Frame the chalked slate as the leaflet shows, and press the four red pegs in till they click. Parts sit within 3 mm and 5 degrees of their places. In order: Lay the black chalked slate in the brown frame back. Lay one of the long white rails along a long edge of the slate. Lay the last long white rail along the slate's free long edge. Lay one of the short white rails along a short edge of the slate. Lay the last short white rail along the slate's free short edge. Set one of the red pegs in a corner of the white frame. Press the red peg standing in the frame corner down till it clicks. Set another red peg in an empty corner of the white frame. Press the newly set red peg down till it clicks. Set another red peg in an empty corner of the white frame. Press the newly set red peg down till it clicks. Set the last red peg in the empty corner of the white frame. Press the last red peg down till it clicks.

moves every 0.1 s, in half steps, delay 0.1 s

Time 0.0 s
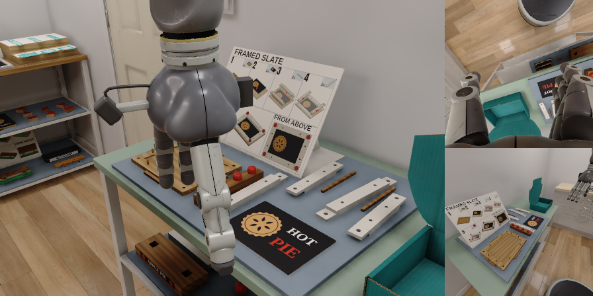C525 R491570354500600500473500596152t500408676i530590678m500590678r470590678e404460375

hold
B505500500
B517500500
B533500500
B545500500
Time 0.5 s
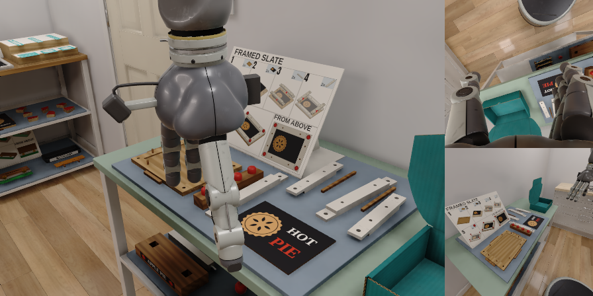C525 R495570355501600500473500596152t500408676i530590678m500590678r470590678e407460375

B550500500
B549500500
B541500500
B528500500
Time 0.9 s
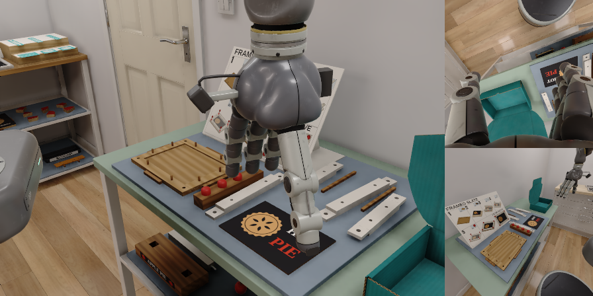C525 R517570361500600500473500596152t500408676i530590678m500590678r470590678e427460381

B512500500
hold
hold
hold
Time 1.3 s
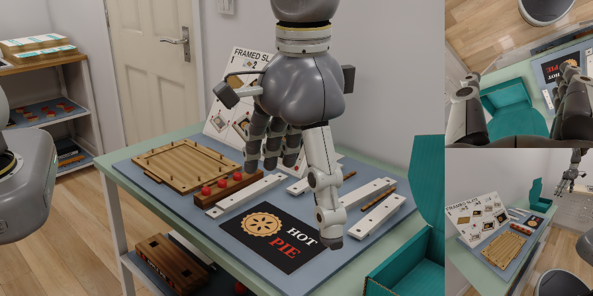C525 R521570362500600500473500596152t500408676i530590678m500590678r470590678e434460383

hold
R500502522500496500500
R498504546500490500500
R498508573500486500500
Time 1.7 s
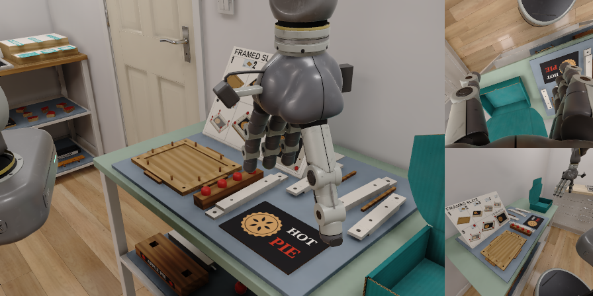C525 R521570365500600500471500596152t500408676i530590678m500590678r470590678e433460383

R500510592500484500500
R498510603500482500500
R497512609500482500500
R497512611500482500500
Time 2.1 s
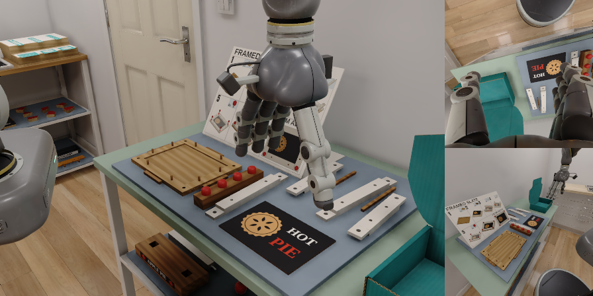C525 R521573389500600500458500591152t500408676i530590678m500590678r470590678e433459389

R498512612500482500500
R499514610502482501500
R497514609502482501500
R498514605500482500500
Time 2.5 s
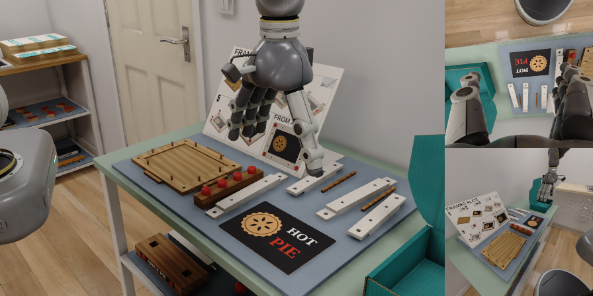C525 R520576413499600500446500584152t500408676i530590678m500590678r470590678e436460394

R498516596501482498500
R498522578503486499500
R500522552502488501500
R500514527
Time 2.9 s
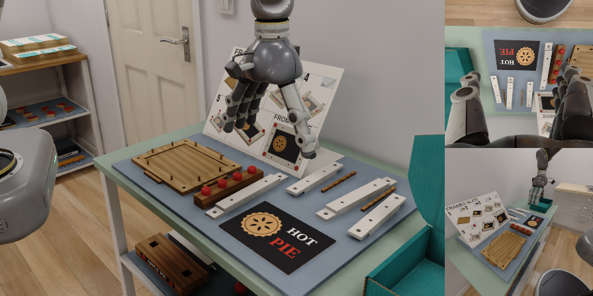C525 R520581430499600500437500577152t500408676i530590678m500590678r470590678e441463398

hold
R500498500501500498500
hold
R500502500500502500500t500504500i500496500m500496500r500496500
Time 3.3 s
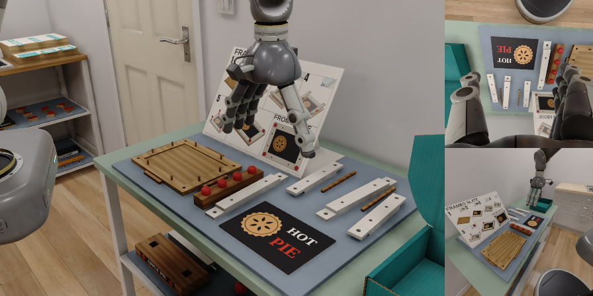C525 R520581432500600500436500577152t500408676i530590678m500590678r470590678e441463399

R501510498500512500500t500512500i500488500m500488500r500488500
R502520496500526500500
R502534496500540500500t500510499i500490499m500490499r500490499
R505546496500552500500t500508499i500490499m500490499r500490499
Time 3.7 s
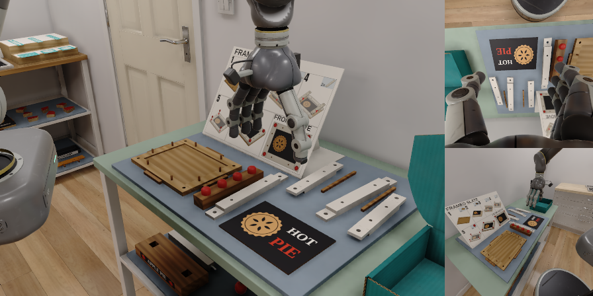C525 R520585431500600500451500587134t500420676i530577678m500577678r470577678e443464400

R505556494501562498500t500507500i500496500m500496500r500496500
R505564494501566498500t500506500i500496500m500496500r500496500
R505566494501566498500t500502502i500496501m500496501r500496501
R505566494500566500500t500498500i500497500m500497500r500497500
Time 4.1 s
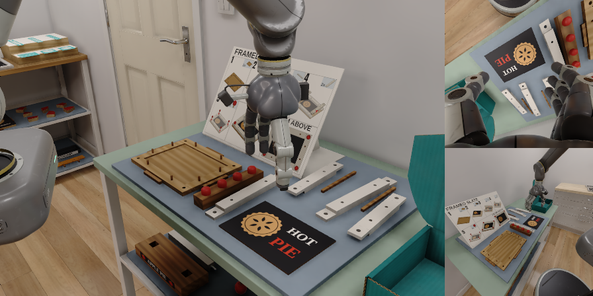C525 R522599430500600500499500600121t500426677i530571678m500571678r470571678e449468403

R504566493500568500500t500502499i500499500m500499500r500499500
R505566494501568498500t500508500i500496500m500496500r500496500
R505566494501568498500t500502499i500501500m500501500r500501500
R505564494501566498500t500505500i500497500m500497500r500497500
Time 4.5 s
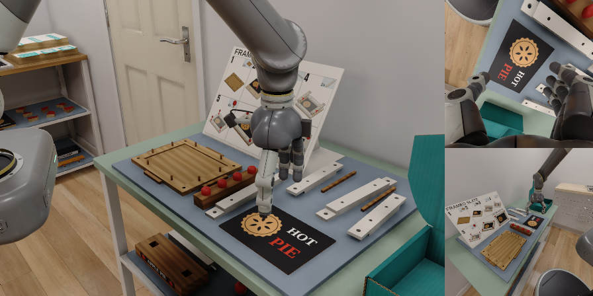C525 R523612429500600500543500590115t500429677i530568678m500568678r470568678e455472407

R505556494501560498500t500498500i500502500m500502500r500502500
R503546495499550497500t500499500
R501538498499528497500
R500532500
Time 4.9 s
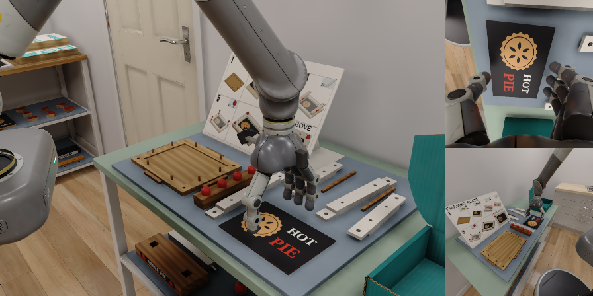C525 R524624427501600500576500565116t500429676i530569678m500569678r470569678e461478413

R498518499
hold
hold
hold
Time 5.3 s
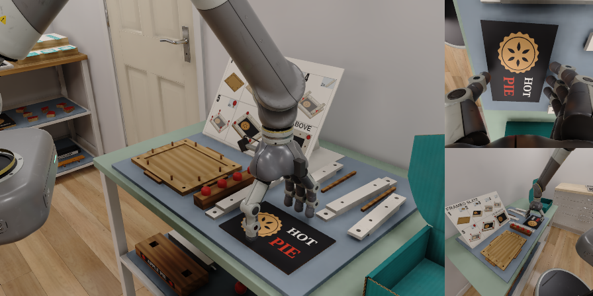C525 R524627427501600500577499564117t500429676i530569678m500569678r470569678e463481414

R502508501502500501500
R501516503
R501522503
R499520502
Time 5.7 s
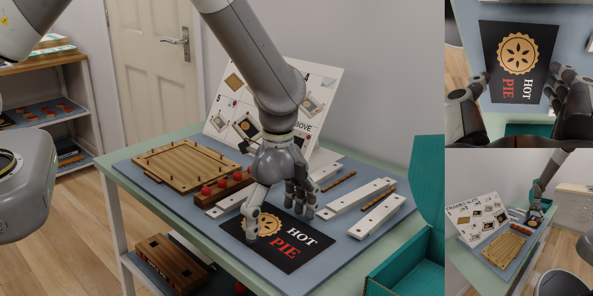C525 R524629428501600500577499564117t500429676i530569678m500569678r470569678e464482414

R500516500
R498512499
R500508500
Rt500504500i500497500m500497500r500497500
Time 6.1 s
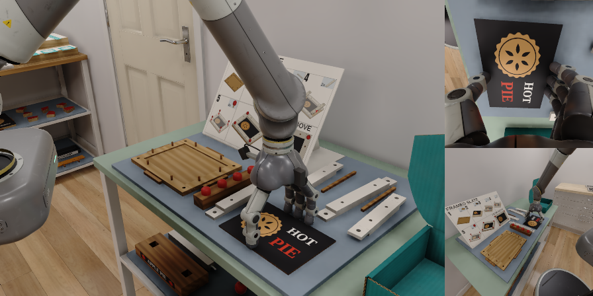C525 R524632428501600500577499564117t500429676i530569678m500569678r470569678e466484414

Rt500511500i500489500m500489500r500489500
Rt500511501i500495501m500495501r500495501
R498504499t500523500i500490501m500490501r500491501
Rt500532499i500488501m500488501r500488501
hold
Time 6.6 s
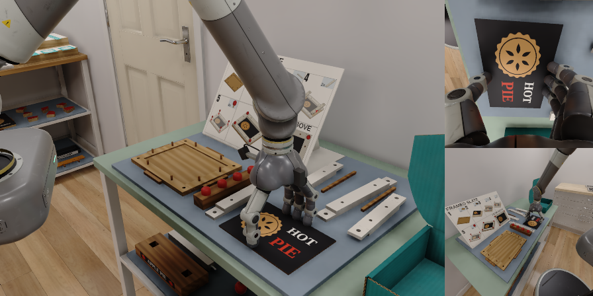C525 R524632428501600501577499564109t500432676i530565679m500565679r470565679e466484414

hold
hold
hold
R502490501
R501474503
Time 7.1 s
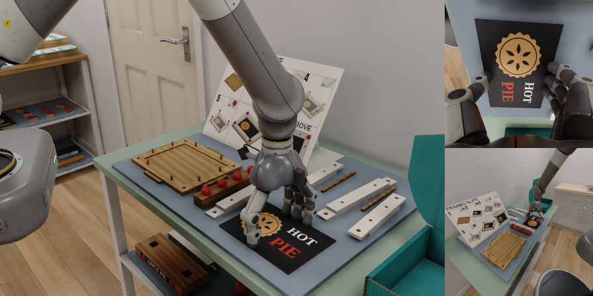C525 R524632428501600501577499564109t500433676i530565679m500565679r470565679e466484414

R494452511
R484438521
R470442545
R455456565
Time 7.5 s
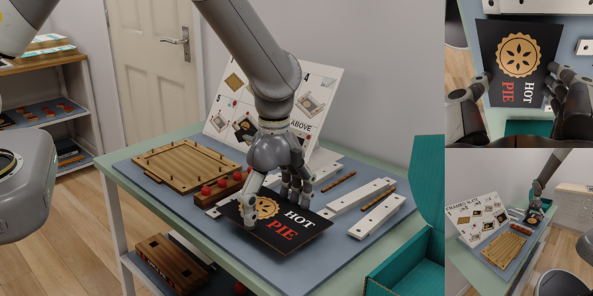C525 R520620433501600501577498564109t500433676i530565679m500565679r470565679e457476415

R445472580
R442484585
R441494587
R441498589
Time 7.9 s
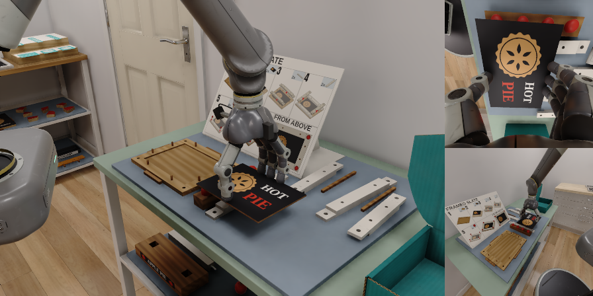C525 R510616449501600501577499564109t500433676i530565679m500565679r470565679e450473420

R441500589
R441500589e468500544
R441500587
R441500589
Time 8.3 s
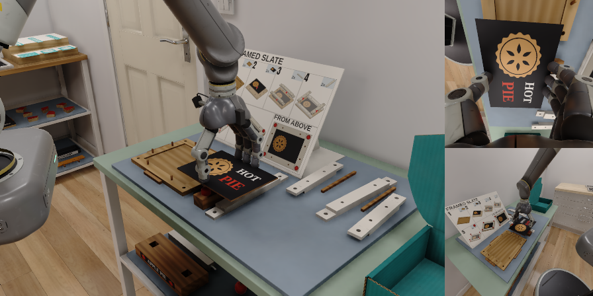C525 R497616469501600500577499564109t500433676i530565679m500565679r470565679e444472429

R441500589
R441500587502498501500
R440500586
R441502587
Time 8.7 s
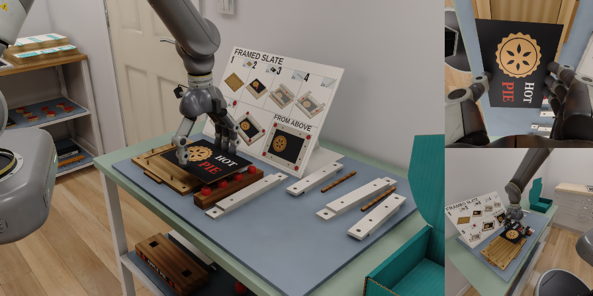C525 R482616490501600501577499564109t500433676i530565679m500565679r470565679e436474440

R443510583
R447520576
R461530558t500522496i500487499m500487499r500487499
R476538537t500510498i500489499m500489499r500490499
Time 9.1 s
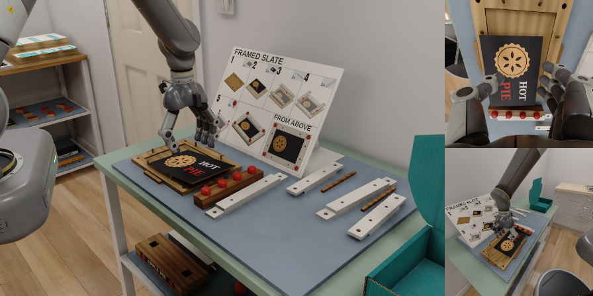C525 R471619506500600500576499565070t500459675i530553679m500553679r470553679e433478448

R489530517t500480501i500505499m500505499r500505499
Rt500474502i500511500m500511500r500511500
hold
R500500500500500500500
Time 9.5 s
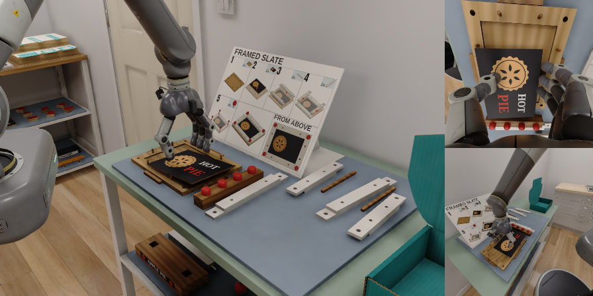C525 R469624509500600501576499565085t500447676i530555678m500555678r470555678e433482453

Rt500497500i500500499m500500499r500500499
R500486500t500491500i500507500m500508500r500507500
R501464498t500487500i500512500m500512500r500512500
R502462492498500499500
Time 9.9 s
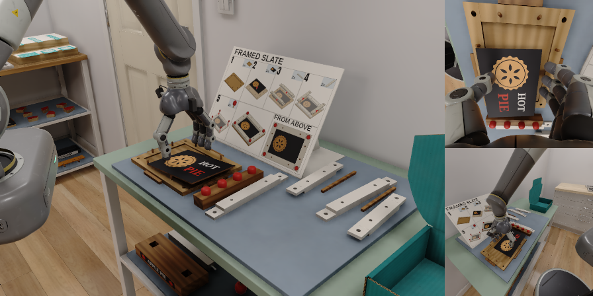C525 R469621509501600501576499565105t500435676i530563678m500564678r470563678e432480451

R507476483496498500500
R509488478492498498500
R513494471492498498500
R511496470492498498500
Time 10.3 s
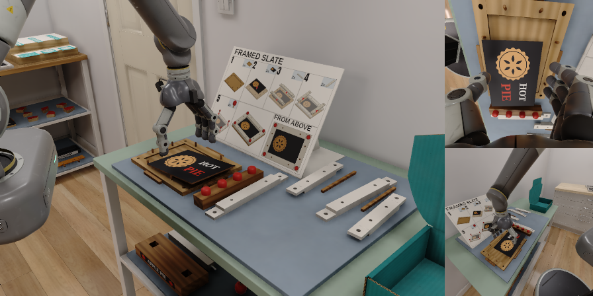C525 R471617504502600496576501566117t500429676i530569678m500569678r470569678e430478449

R512498472492498498500
R509502478492498498500
R507506481494498499500
R506512488496498500500
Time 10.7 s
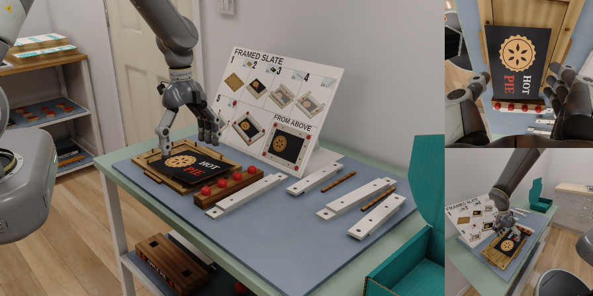C525 R473617500503600492575503566117t500428676i530569678m500569678r470569678e430478449

R503516495
R500518500498500499500
R500516500
R500510500
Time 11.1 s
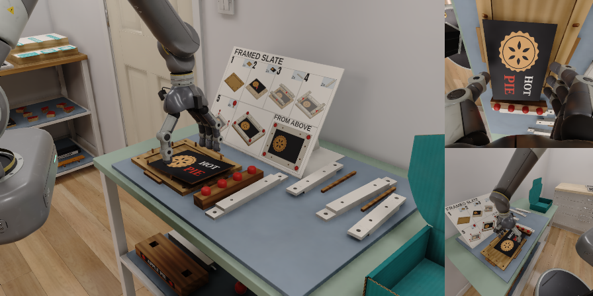C525 R474621498503599490574505567117t500428676i530569678m500569678r470569678e431480451

hold
hold
R500502500
R500508500
R499514502
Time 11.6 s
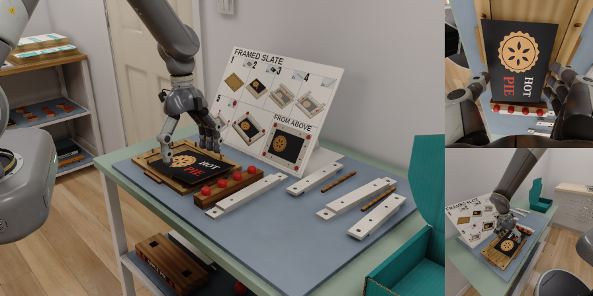C525 R474622499503599490574504567117t500428676i530569678m500569678r470569678e431480452

R497520501
R498522499
R501518498
R503512499
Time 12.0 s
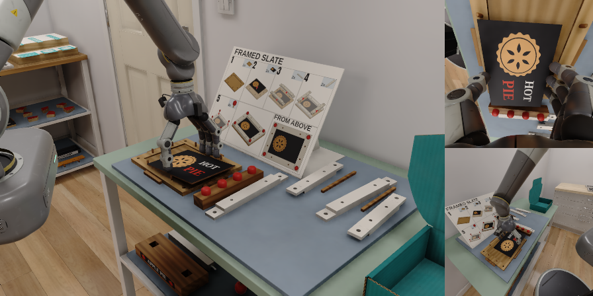C525 R473626499503599490574505567117t500428676i530569678m500569678r470569678e433483454

R500506500
Rt500501500m500501500
Rt500507500i500496500m500497500r500497500
Rt500511500i500489500m500489500r500489500
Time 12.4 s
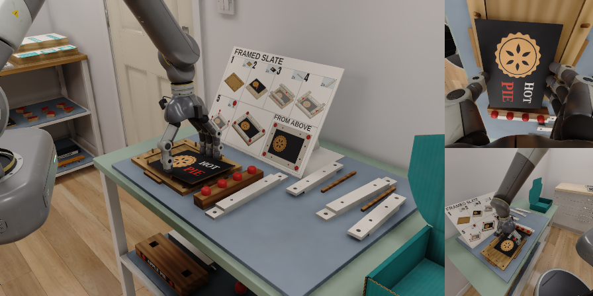C525 R474627499503599490574504567117t500428676i530569678m500569678r470569678e433483454

Rt500507500i500498500m500498500r500498500
R499504497500500500500t500517501i500493501m500493501r500493501
Rt500529500i500489501m500489501r500489501
Rt500532499i500486501m500486501r500486501
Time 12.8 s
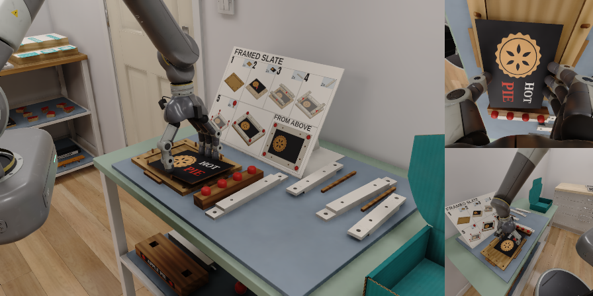C525 R473627499504599490574504567109t500433676i530565678m500565678r470565678e432483454

Rt500531499
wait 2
R501490498
R500478500
R496476512504502500500
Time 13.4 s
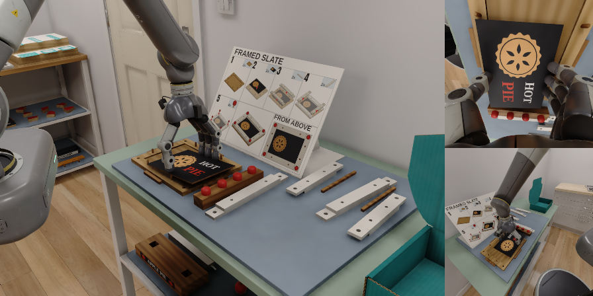C525 R473626499504599490574504567109t500433676i530566678m500566678r470566678e432483454

R491482522508502502500
R486490531510502503500
R483498536510504503500
R485504533510504503500
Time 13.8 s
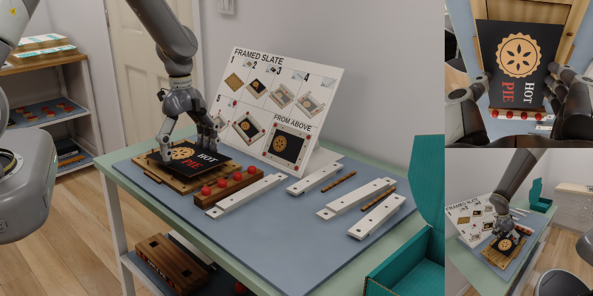C525 R472622503502600495575502566109t500434676i530566678m500566678r470566678e432481452

R489510526510502503500
R495514513
R498516504
R500510500
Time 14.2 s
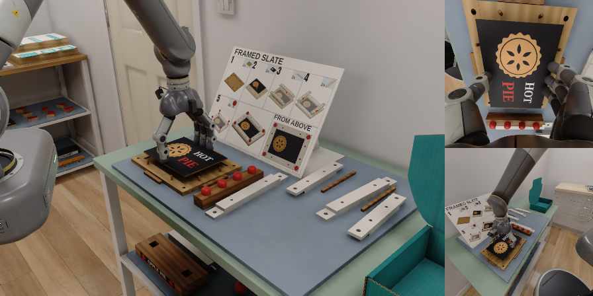C525 R469624509501600501576499565109t500434676i530566678m500566678r470566678e433482453

hold
hold
hold
R496502500503502504500
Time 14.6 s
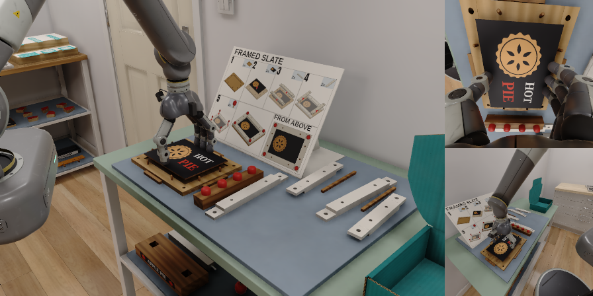C525 R469626509501600501576499565109t500434676i530566678m500566678r470566678e433483453

R494504499504502509500
R498508499
R500512500
R498510499
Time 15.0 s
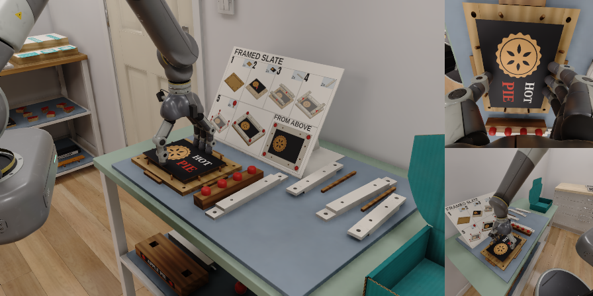C525 R468627509497600503577501564109t500434676i530566678m500566678r470566678e436484453

R501506498
R504502500
R506502501
R507502499501500498500
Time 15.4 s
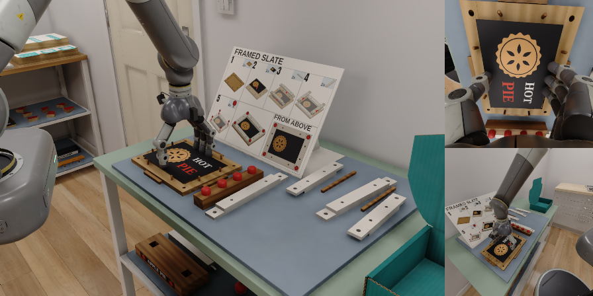C525 R469629509497600502577501564109t500434676i530566679m500566678r470566678e437484453

R504502497502500496500
R499504497502498496500
R498504499499500497500
R497504501497500496500
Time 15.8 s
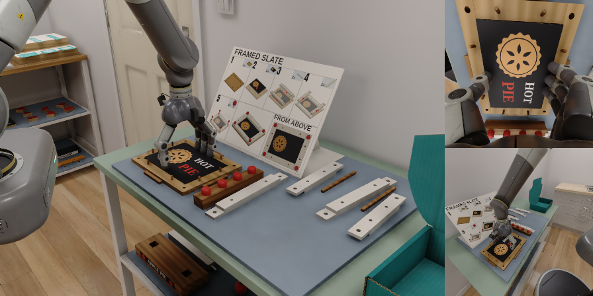C525 R469629509499600503577499564109t500434676i530566679m500566678r470566678e436484453

R497504501t500529499
R497502501498500499500t500522500i500489501m500489501r500489501
Rt500508500i500496500m500496500r500496500
R500502500t500498500i500501500m500501500r500501500
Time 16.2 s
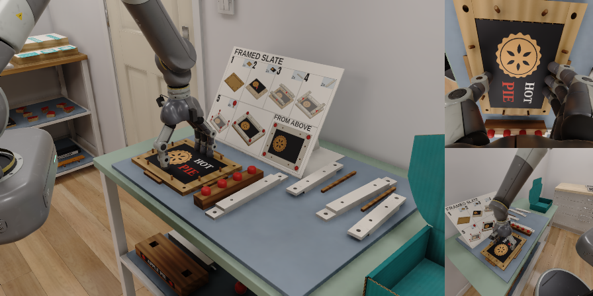C525 R469630509500600501577499564109t500434676i530566679m500566678r470566678e434485455

R500500500t500497500
R500494500r500501500
R500486500t500496499i500502499m500502499
R498478499i500501499
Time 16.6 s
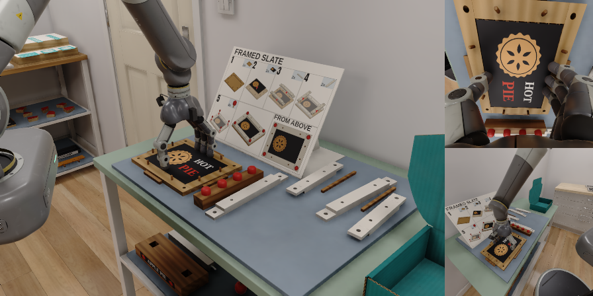C525 R469629509500600501577499564112t500431676i530567678m500567678r470566678e434484454

R500476500t500499500m500501500
R500484500
Rt500501500m500499500
Rm500499500
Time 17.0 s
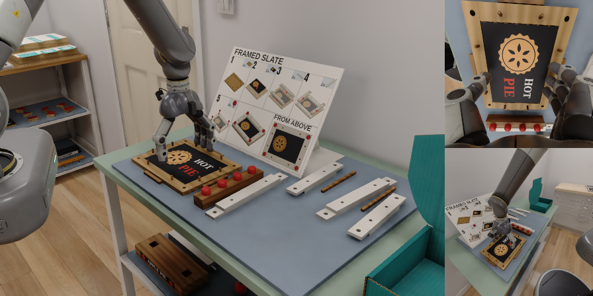C525 R469625509500600501577499564113t500431676i530567678m500567678r470567678e433482453

hold
R501496498t500504500i500495501m500496500r500497500
R501478498t500512500i500487501m500488500r500489500
R502462496500502500500i500487500m500488500
R512464486500516500500t500509500i500489500m500488500r500489500
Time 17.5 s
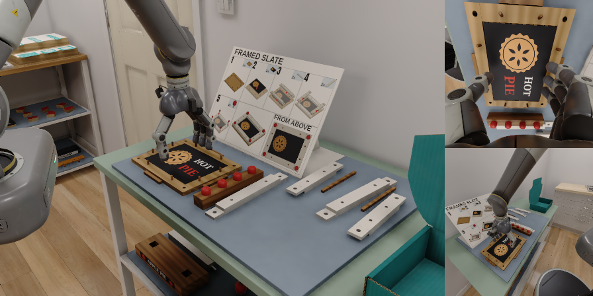C525 R469622509500600501577499564099t500437676i530559678m500560678r470560678e433481452

R525478470500534500500t500505500i500488500m500488500r500489500
R543490452500550500500t500504500i500488500m500488500r500488500
R555494438500558500500t500506500i500488500m500488500r500488500
R558496431500560500500t500508500i500488500m500488500r500488500
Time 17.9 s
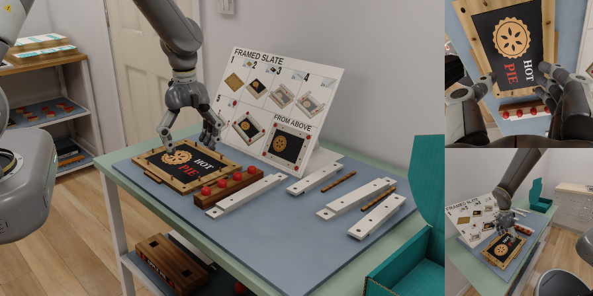C525 R476618501501600501592499539079t500444676i530545678m500546678r470547678e432477448

R558500431500560500500t500511500i500488500m500488500r500488500
R556502435499556502500t500512500i500488500m500488500r500488500
R551500441497552501500t500512500i500487500m500488500r500487500
R546500445498546499500t500512500i500487500m500488500r500487500
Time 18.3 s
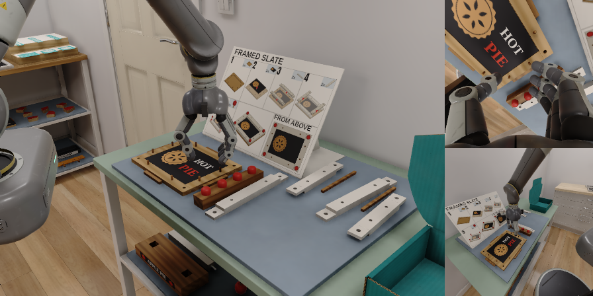C525 R490617484500600500600500490050t500457676i530529678m500530678r470531679e435476444

R541500451501540498500t500512500i500488500m500488500r500487500
R538500457500536500500t500512500i500494500m500495500r500494500
R533502463500532500500t500513500i500496500m500495500r500494500
R528502467498530499500t500513500m500497500
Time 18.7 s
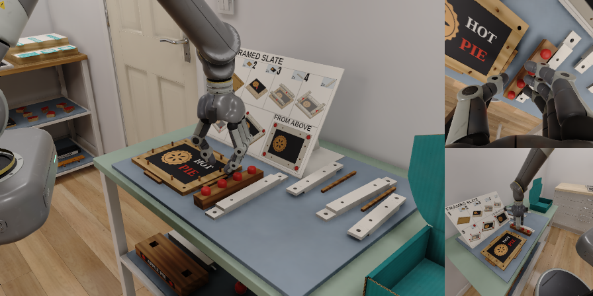C525 R497618476500600500594500465028t500468676i530519678m500520678r470520679e438476442

R525502470498526499500t500503499i500497499r500497499
R524502472500524500500t500510496i500493498m500493498r500493498
R522502475500522500500t500502499i500499499m500499499r500499499
R520502479500520500500t500510498i500496499m500496499r500496499
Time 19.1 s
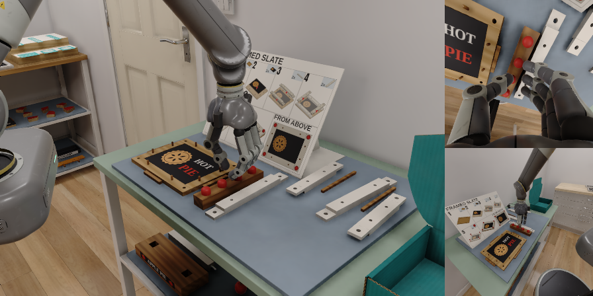C525 R503618469500600500585500447013t500479674i530514677m500515677r470515677e440477442

R516502481500516500500t500514496i500494498m500494498r500494498
R514502482500516500500t500515494i500493497m500493497r500493497
R513502484500514500500t500496502i500504501m500503501r500503501
R512504486498514499500m500506502r500507502
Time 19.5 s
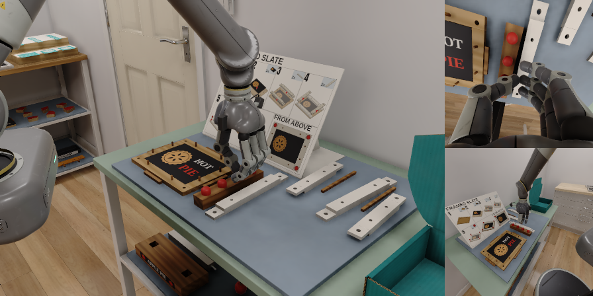C525 R506619465500600500577500437000t500491671i530509675m500511675r470509675e442478442

R511504488498512499500t500491505i500507503
R507504490500510500500m500503501
R507504490500510500500t500498501
R506506492500510500500
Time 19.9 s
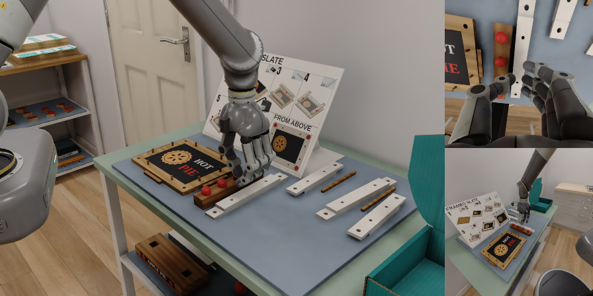C525 R509620463500600499571499430012t500481676i530516678m500516678r470516678e443479442

R505508496500510500500
R502510496
R501512498
R500512500
